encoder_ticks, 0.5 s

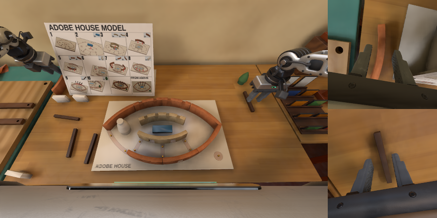R joints 84 61 -112 81 -89 62 -160, 456 -404 45, 0 0 -100, -1 100 0, 34. L joints 67 50 -70 39 -95 61 -17, 586 514 86, 34 -2 -94, -5 -100 0, 36. Torso joints 456. Base. Head 0 58. Camera 109 0 514, 53 0 -85, 0 -100 0
3005,2744,773,2973,1035,2759,227,34,2813,2612,1251,2487,970,2744,1849,36,456,0,0,2048,2048,2707

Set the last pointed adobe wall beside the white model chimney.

3005,2744,773,2972,1036,2759,226,34,2806,2605,1251,2480,969,2732,1848,36,456,0,0,2048,2048,2707
